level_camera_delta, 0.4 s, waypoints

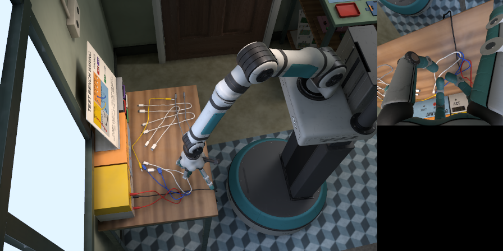R 9 1468 624, -1 100 -2, -91 -2 -42, 22, tips 0 -19 132, 113 -37 129, 11 15 132, -11 16 133, -113 -36 129. Base. Camera 2360, 0 87 50, 100 0 0

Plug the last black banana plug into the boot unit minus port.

R493499501502491498501t500500500i500500500m500500500r500500500l501499501 B500500500
